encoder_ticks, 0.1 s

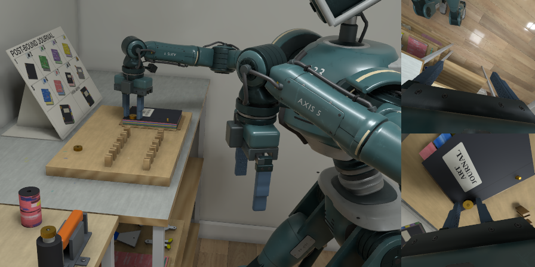R joints 62 64 -53 85 -104 100 140, 482 -437 66, 1 0 -100, -83 56 -1, 36. L joints 104 77 -79 127 109 -107 54, 320 305 201, -1 -2 -100, 0 100 -2, 110. Torso joints 353. Base. Camera 551 1015 586, -18 -91 -37, -98 17 5
2749,2771,1448,3013,868,3182,3639,36,3237,2921,1144,3493,3289,834,2657,110,353,0,0,2048

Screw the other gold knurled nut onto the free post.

2765,2771,1452,3013,872,3200,3628,36,3237,2921,1144,3493,3289,835,2657,110,353,0,0,2048
